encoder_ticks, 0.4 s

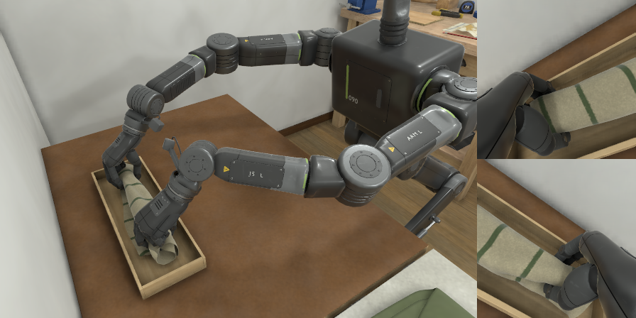R joints 103 24 -101 50 89 -46 28, 752 -172 35, 0 14 -99, 100 9 1, 13, tips 16 28 124, 24 55 125, 7 57 128, -10 43 56, -22 42 51. L joints 90 6 -70 47 48 -65 50, 744 36 32, 2 -14 -99, -100 -9 0, 28, tips 13 -19 124, 24 -66 125, 6 -57 124, -10 -43 56, -22 -42 51. Torso joints 176. Base. Camera 822 562 619, -38 -70 -60, -87 50 -3
3215,2317,898,2620,3063,1520,2363,13,16,28,124,24,55,125,7,57,128,-10,43,56,-22,42,51,3071,2118,1251,2584,2595,1309,2611,28,13,-19,124,24,-66,125,6,-57,124,-10,-43,56,-22,-42,51,176,0,0,2048

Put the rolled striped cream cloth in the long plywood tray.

3214,2315,901,2614,3066,1512,2355,1,17,48,118,22,46,121,5,42,120,-10,43,56,-21,41,52,3069,2121,1250,2593,2591,1308,2616,12,16,-38,120,23,-57,123,6,-52,121,-11,-44,55,-21,-41,51,176,0,0,2048
